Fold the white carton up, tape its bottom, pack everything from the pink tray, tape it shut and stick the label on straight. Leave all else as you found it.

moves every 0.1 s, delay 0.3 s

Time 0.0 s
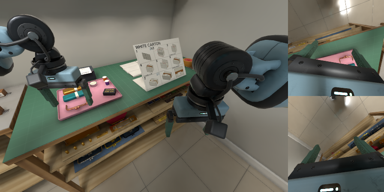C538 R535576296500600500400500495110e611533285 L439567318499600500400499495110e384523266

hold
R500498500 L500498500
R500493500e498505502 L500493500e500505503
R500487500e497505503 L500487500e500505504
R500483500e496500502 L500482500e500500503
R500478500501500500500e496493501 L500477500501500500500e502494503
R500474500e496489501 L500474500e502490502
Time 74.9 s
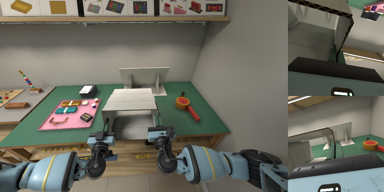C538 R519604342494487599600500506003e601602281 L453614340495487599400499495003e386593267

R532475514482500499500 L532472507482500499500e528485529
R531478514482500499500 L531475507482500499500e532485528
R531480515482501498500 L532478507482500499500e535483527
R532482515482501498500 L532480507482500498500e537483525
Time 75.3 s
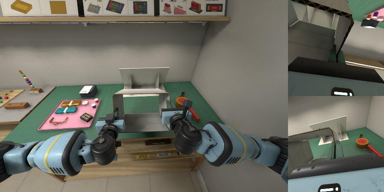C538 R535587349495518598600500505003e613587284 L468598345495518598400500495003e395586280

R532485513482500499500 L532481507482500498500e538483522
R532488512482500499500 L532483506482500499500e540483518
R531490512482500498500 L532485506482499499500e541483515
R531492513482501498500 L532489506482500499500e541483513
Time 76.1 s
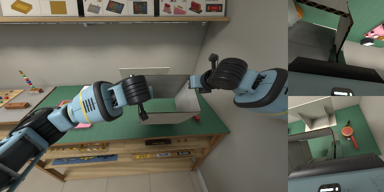C538 R563574361496569572600500506003e626562282 L497581351496568573400500495003e428571299

R530511509484501498500 L531506505482500499500e539482499
R528512508485500499500 L529507504484500499500e535476498
R521509507489500499500 L522506503488500499500e525479498
R513506504494500499500 L513503502492500499500e516486498
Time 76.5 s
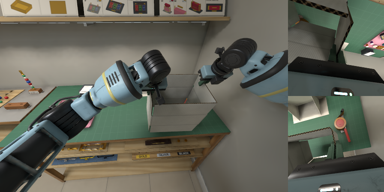C538 R575574365497585553600500506003e624558284 L509580353497584554400500495003e446565301

R505503502498500499500 L505502500e507494499
L501499500499500499500
hold
hold
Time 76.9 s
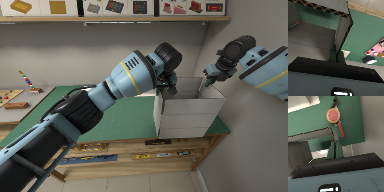C538 R586580368498594533600500506003e621557287 L520583355497594534400499494003e458556300

R500500500 B501500500
B502503500
B505508500
L499500500498500499500 B508513500
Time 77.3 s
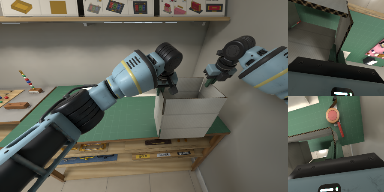C538 R587580369499595533600499506003e621556288 L521583355498594533400500494003e459556300

B511518500
B514523500
B517527501
B519530501
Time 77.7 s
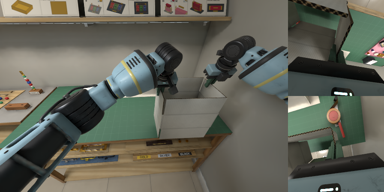C538 R587580369498595532600500506003e621557288 L520583355498594533400500494003e458556300

B520532500
B521534500
L500500499 B522535501
B523535501
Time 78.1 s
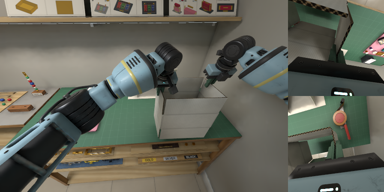C538 R587580369499595532600499506003e621556288 L521583355498594533400500494003e458555300

B522535500
B521534500
B520532501
B518529501
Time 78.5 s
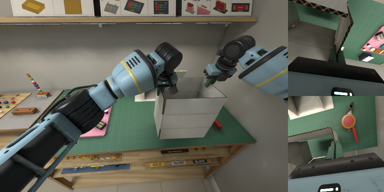C538 R587579369499595532600499506003e621556288 L521583355498594533400500494003e459556300

B515525500
B513521500
R501500499502500501500 B511516500
B507512500
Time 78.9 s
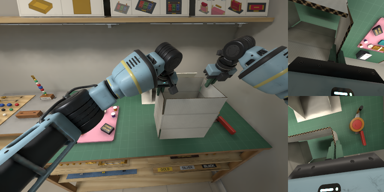C538 R587579369499595532600499506003e620556288 L521583355498594533400500494003e457556300

B504507500
hold
hold
hold
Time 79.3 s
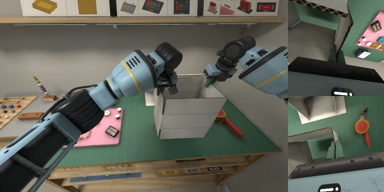C539 R587580368499595532600500505003e622556287 L521583355498594533400500494003e459556299

hold
R499499501
hold
hold
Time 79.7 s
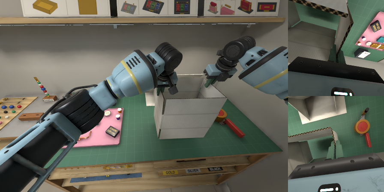C538 R587580368498595533600500505003e621557288 L521583355498594533400500494003e458556300

hold
R500504500 L500503500499500500500
R500508500 L500508500500500500500
R500515500503500500500 L500516500
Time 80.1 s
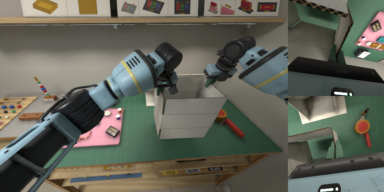C538 R587580368498595532600500505003e621556288 L521583355498594533400500494003e459556300

R500521500503500500500 L500522500501500499500
R500522500503500500500 L500523499
R500519499 L500520499500500500500
R500514500 L500514499
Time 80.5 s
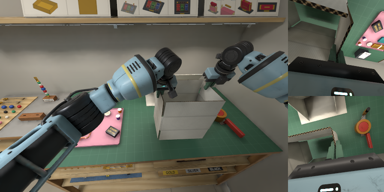C538 R587585368499594534600500505003e622558286 L521588355498594535400500494003e458558300

R499510500 L500510499
R499506500 L500506500
R500504500500500500540 L500504500500500500527
R500502500500500500540
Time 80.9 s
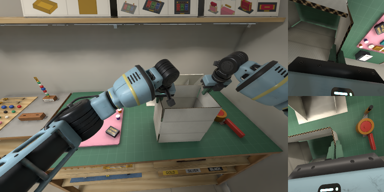C538 R587592368499593536600500505003e624562284 L521596355498593536400500494003e456564299

R500501500500500500538
R500500500 L500501500
hold
L500500500
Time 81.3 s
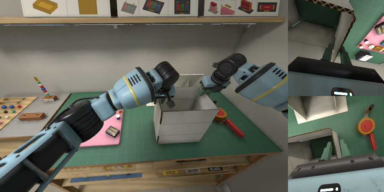C538 R587594368499594535600499505027e624563284 L521597355498593537400500494027e456565299

hold
hold
hold
hold
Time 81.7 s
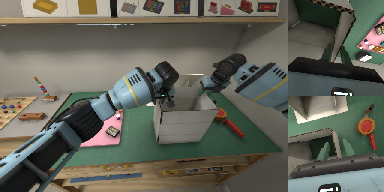C538 R587594368499593535600499505050e624563284 L521598355498593536400500494030e456565299

hold
hold
R500500499 L500500499
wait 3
R497499501 L501497503499500500500
R492497503499500500500 L502493507497500499500
R486496505498500500500 L505488511494501498500
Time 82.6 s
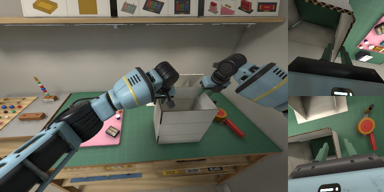C538 R587594368499593536600499505050e624563284 L521598355498593536400500494030e456565299

R481496506497501500500 L508486513493501495500
R479498504 L514490508496501489500
R480500501 L517497503500500484500
R482503499 L517502501501500482500
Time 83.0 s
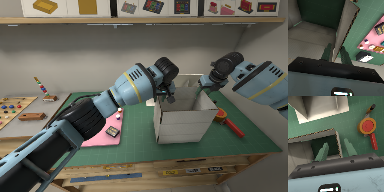C538 R583593369499594534600500505050e621563287 L522595358499595531400501495030e460561299

R483505499 L517504501501500481500
R483507499 L517506501501500481500e484522500
R483509499 L516508501501500481500e484524498
R484511499500499501500 L514510501501500481500e485528495
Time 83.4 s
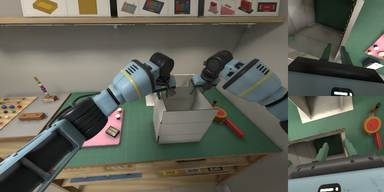C538 R575593370499595533600499504051e616563291 L528592360520594528403522495031e459563299

R486512500 L512512501501500480500e485531493
R487514500 L510513500501500481500
R489515500 L507514500501500481500
R491516500 L504515501501500481500
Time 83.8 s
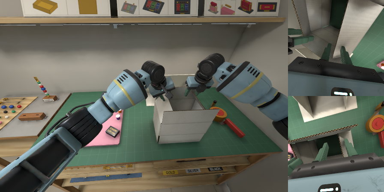C538 R569596370499595533600499504051e614565292 L535595361545584530413548496030e453573298

R492517500 L502516501500499482500
R494519500 L500518500500499486500
R496520500 L499519500500500491500
R498516500 L498516500500500496500
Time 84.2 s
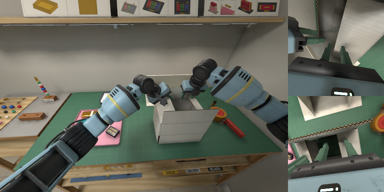C538 R564601370499595533600500505050e612567293 L538600361568567531431572498029e447587294

R499511500 L498512500
R500507500
L499504501500500501500
hold
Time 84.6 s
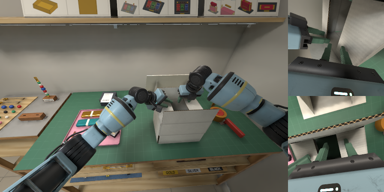C538 R562608370499594533600500505050e611570293 L538606360578555531443582497029e445596289

hold
R499502500499500500505
R497502500499500500520
R494502500
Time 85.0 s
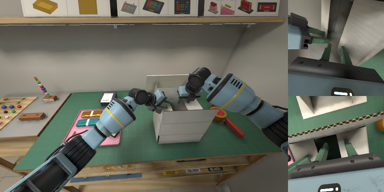C538 R561609370499594533600500505050e611571293 L538607361578554531443582497029e445596288

R493502500500501500519
R490502499500500501500 L499503500
R490502499500500501520
R488502499
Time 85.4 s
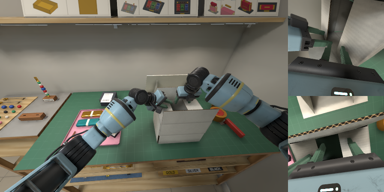C538 R559609370499595532600500505077e609571294 L538607361578555531443582497029e445596288

R488502499500500501511 L500503500
R487506499
R487509499
R488510498
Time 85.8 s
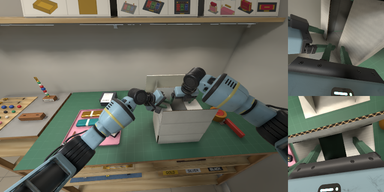C538 R556610369500595533600499504106e607571295 L537607361577555532443582497027e444596288

R489510498 L507498498
L504492498
L499483498
L489470497502502499500
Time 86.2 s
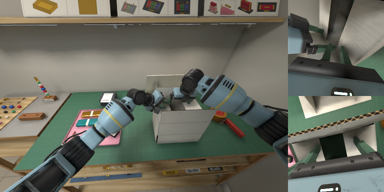C538 R555611370499594533600500503107e606572295 L536609361577556532442582496026e443597288

R496510498499499498500 L481460494504502500506
L480466488508503504500
L482479482512504509500
L487484479514505510500
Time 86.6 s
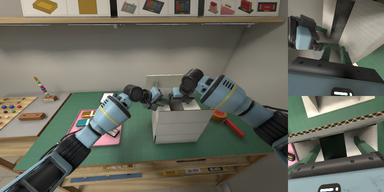C538 R553612369497594533600502505110e606573295 L532600360577556532442581498031e440596289

L489487479514505510504e480493501
L490488479513505511500
L490488479513505511500
L491489479514505511500
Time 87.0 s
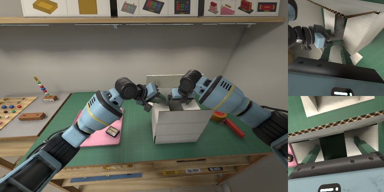C538 R553612369499594533600500505110e605573296 L524591352572559538433572515036e431594290

L491488479514505511503
L491488479513505511500
L492489479513505510506
L495491480514505510500
